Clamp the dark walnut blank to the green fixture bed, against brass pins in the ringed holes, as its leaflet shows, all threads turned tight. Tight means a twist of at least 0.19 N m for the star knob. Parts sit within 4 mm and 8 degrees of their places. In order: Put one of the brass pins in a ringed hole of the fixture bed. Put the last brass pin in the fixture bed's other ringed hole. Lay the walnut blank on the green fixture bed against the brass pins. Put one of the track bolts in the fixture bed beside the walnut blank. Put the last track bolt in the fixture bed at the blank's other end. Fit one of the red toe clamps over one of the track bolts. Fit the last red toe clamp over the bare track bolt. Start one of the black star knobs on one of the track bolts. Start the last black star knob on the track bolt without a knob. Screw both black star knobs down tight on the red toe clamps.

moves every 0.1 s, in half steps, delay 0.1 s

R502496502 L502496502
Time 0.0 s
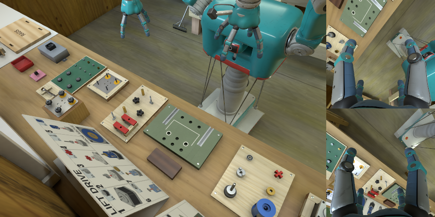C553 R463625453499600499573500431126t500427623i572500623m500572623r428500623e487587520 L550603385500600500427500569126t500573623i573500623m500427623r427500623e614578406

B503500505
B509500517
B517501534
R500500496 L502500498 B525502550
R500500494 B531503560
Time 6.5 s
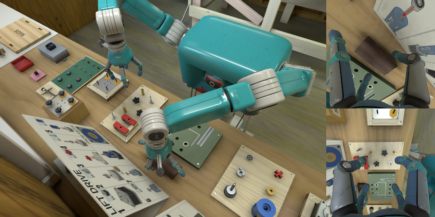C553 R457636392499600500599501511084t500452623i549500623m500549623r451500623e448591464 L487670325500600500436500423069t500541623i594500610m500459623r406500610e557608342

R502496504 L502492504
L502494504
Li502500498r498500498
hold
R500496500
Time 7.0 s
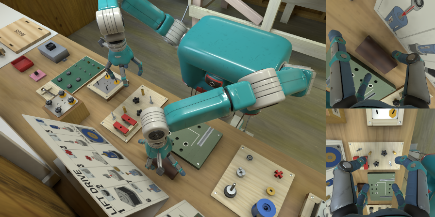C553 R457636393499600500599501511084t500452623i549500623m500549623r451500623e448591464 L487670325500600500436500423069t500541623i594500610m500459623r406500610e558607342

L504502502t500495500m500505500
L512510503
L514524503t500495500
L510536503t500495500m500505500
L504542504t500495500m500505500
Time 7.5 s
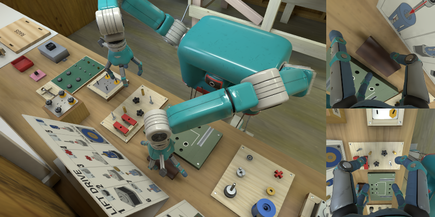C553 R457635393499600500599501511084t500452623i549500623m500549623r451500623e448591464 L489674326500600500436500423059t500536623i594500611m500464623r406500611e559606341

L502536502t500494500m500505500
L500524500t500495500m500505500
Lt500496499m500505499
Lt500490496i500500499m500516495r500500499
L502498502t500484494i498500502m500525491r502500502
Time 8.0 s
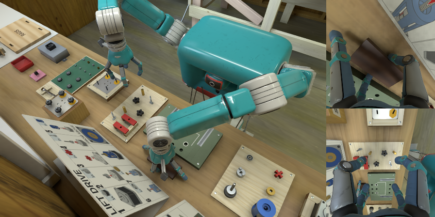C553 R457635393499600500599501511084t500452623i549500623m500549623r451500623e448591464 L489681326500600500436500423052t500531624i594500611m500467623r406500611e558609340

L502490502t500483493i495500504m500526489r505500504
L502476502t500482493i495500504m500526489r505500504
L500450502i495500503m500526490r505500503
L500420502i496500503r504500503
L500394500i497500502r503500502
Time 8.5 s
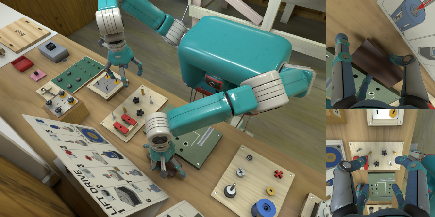C553 R457635392499600500599501511084t500452623i549500623m500549623r451500623e448591464 L489674326500600500436500423049t500531623i586500616m500468623r414500616e559607340

L502382500i496500502r504500502
L506382500i498500501r502500501
L514388501i498500501r502500501
L534404497i496500502r504500502e523464514
L560422492
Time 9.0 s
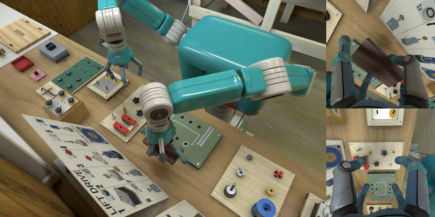C553 R457635393499600500599501511084t500452623i549500623m500549623r451500623e448591464 L491645326500600500436500423049t500531623i583500619m500468623r417500619e560601345

L583446486
L599470483500498500500i497500501r503500501
L609488482e618458463
L617496481500498500500i497500501r503500501e623472461
L621496481e627488458
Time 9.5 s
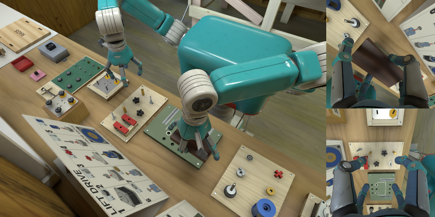C553 R457635393500600500599501511084t500452623i549500623m500549623r451500623e448591464 L516636321500600500437500423049t500531623i577500621m500468623r423500621e583587340

L623496481500498500500e624500463
L623498481e622516465
L621498481500498498500e618522473
L617496481e611530478
L607496484500498500500e601536482
